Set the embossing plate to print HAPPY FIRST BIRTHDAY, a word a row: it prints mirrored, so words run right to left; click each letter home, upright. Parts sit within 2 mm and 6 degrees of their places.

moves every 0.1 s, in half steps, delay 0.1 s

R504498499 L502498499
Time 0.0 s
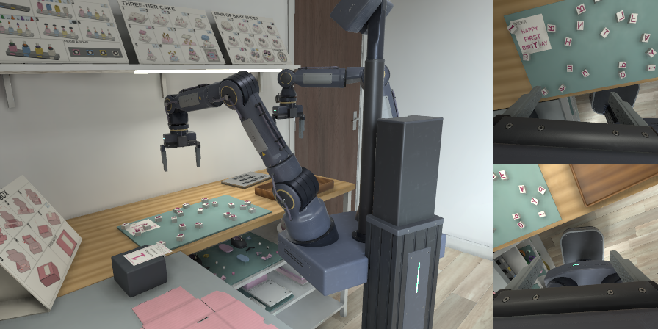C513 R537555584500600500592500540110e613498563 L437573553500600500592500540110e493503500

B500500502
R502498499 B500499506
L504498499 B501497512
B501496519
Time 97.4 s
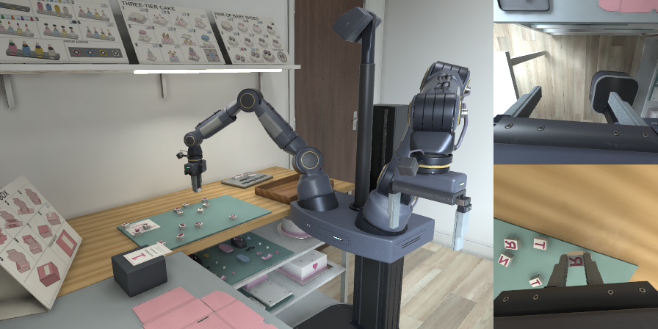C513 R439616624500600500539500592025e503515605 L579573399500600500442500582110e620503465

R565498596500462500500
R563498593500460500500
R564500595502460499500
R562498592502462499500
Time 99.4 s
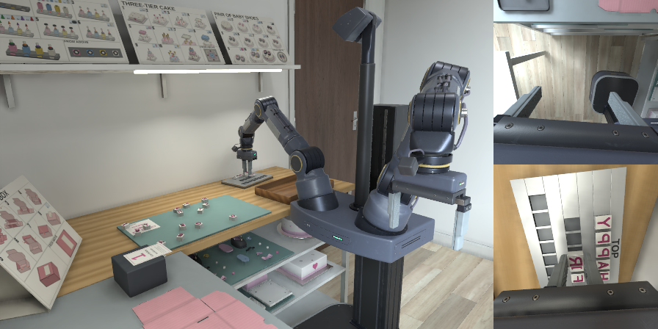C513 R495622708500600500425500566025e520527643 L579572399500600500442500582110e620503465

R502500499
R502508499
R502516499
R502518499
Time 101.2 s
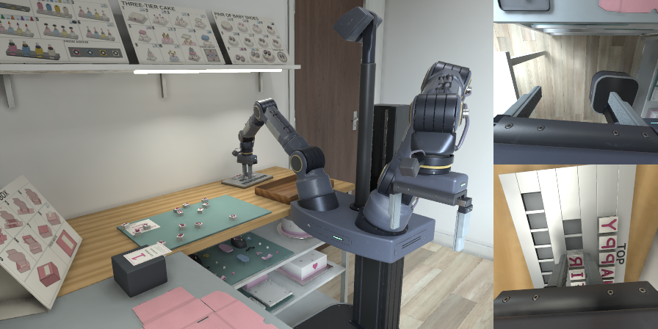C513 R495628708500600501425499566025e519529645 L579573399500600500442500582110e620503465

R502508499
R502498499
R502494499
hold
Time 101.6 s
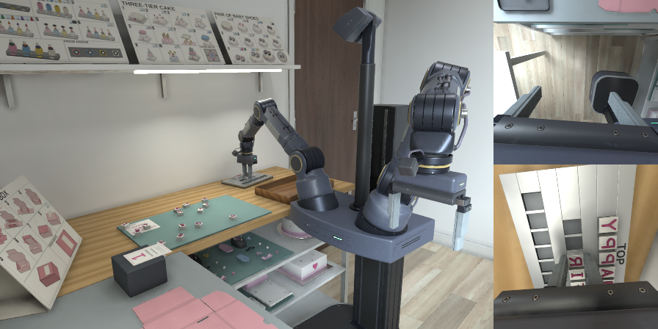C513 R495628708500600500424500565025e519529644 L579573399500600500442500582110e620503465

hold
hold
R502494499500500500511
hold
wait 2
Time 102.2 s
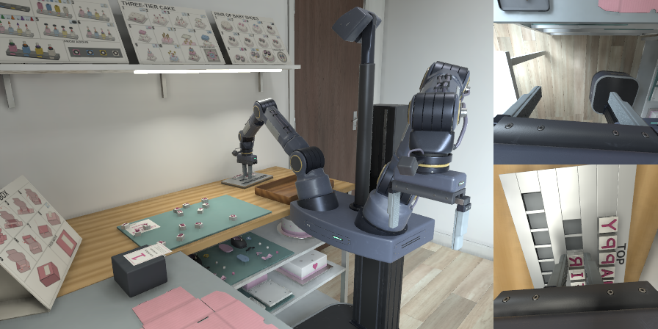C513 R495627708500600500424500565030e519529644 L579572399500600500442500582110e620503465

hold
hold
R501488502
R503468500
R496448483500502500500
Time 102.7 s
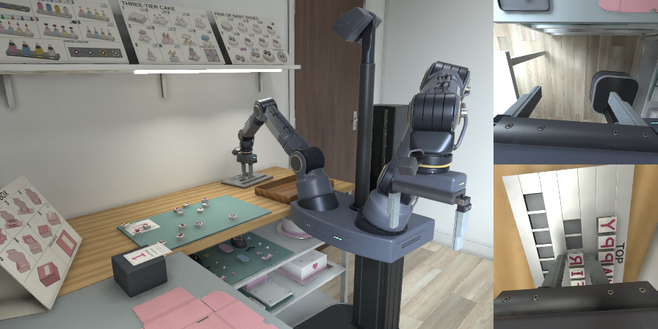C513 R495624708500600500424500565036e519528644 L579572399500600500442500582110e620503465

R486442452500506500500
R475454422500512500500
R470476403500516500500
R465492394498516501500
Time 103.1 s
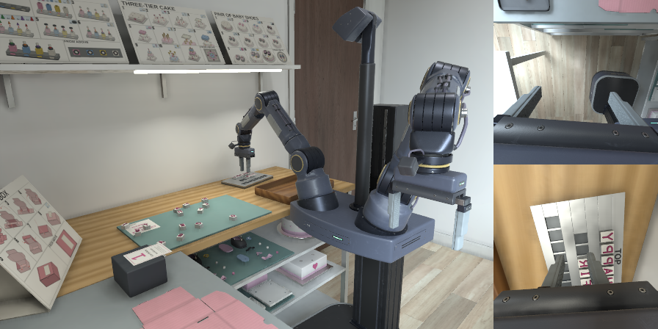C513 R491616697500600501428500570036e520520636 L579573399500600500442500582110e620503465

R466498391498516501500
R467500393499518498500
R467500393499518498500
R466498391500518500500
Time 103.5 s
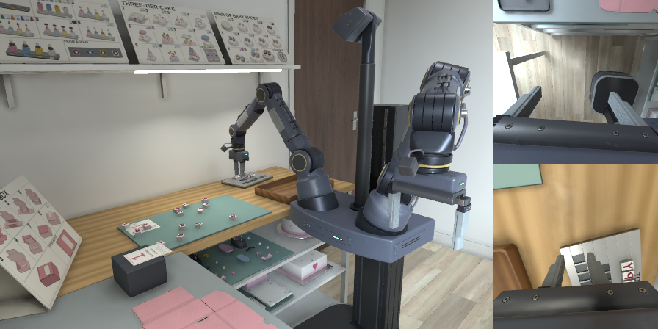C513 R483616671500600500439500579036e522509623 L579573399500600500442500582110e620503465

R465498394500518500500
R465498394498518501500
R467500393498518501500
R467500393498518501500
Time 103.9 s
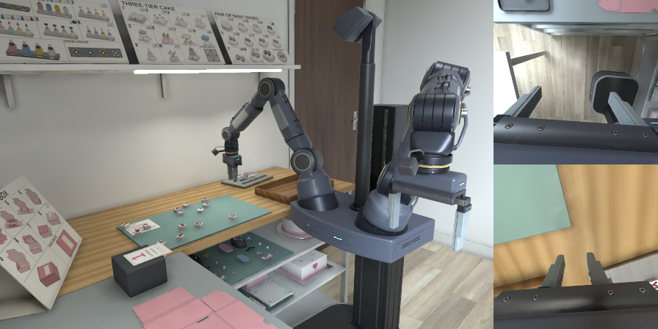C513 R476615649500600501450499586036e525505616 L579573399500600500442500582110e620503465

R466500391499518498500
R467498396499518498500
R466498391500518500500
R466498391498518501500
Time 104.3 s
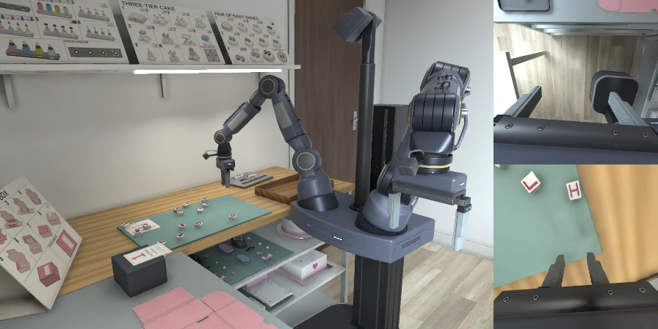C513 R468615626500600501461499592036e524504612 L579573399500600500442500582110e620503465

R467500393498518501500
R467500396500518500500
R464498393500518500500
R465498394498518501500
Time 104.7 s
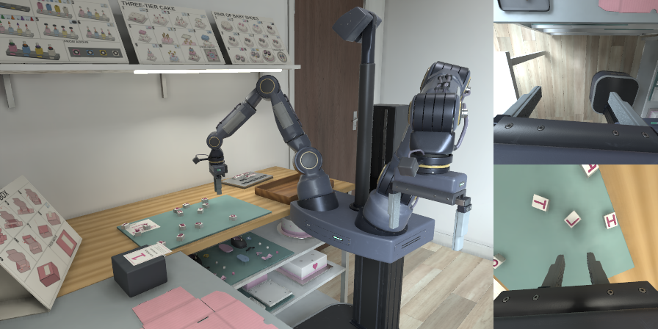C513 R461615606500600501472499596036e521505609 L579573399500600500442500582110e620503465

R468500394498518501500
R467500393498518501500
R466500391499518498500
R465498394499518498500
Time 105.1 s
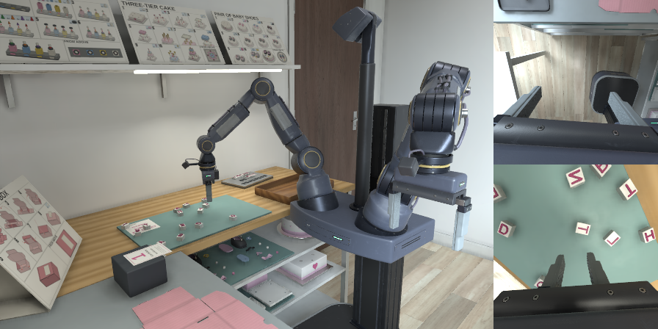C513 R453616581500600501486500599036e511508600 L579573399500600500442500582110e620503465

R467498396498516501500
R467498393498516501500
R467498396500518500500
R464500393500518500500
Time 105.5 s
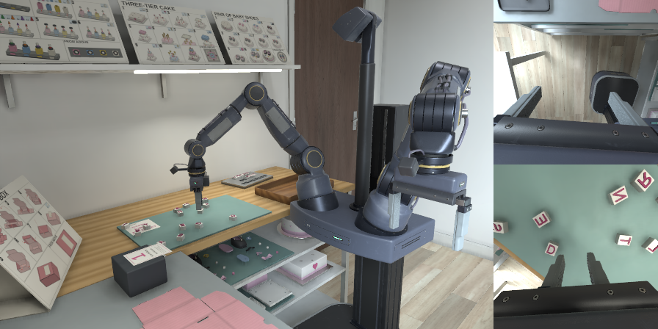C513 R447615561501600500497500600036e505511592 L579573399500600500442500582110e620503465

R465504394498518501500
R467512396498518501500
R468524397498518501500
R473532413498516501500e465552441
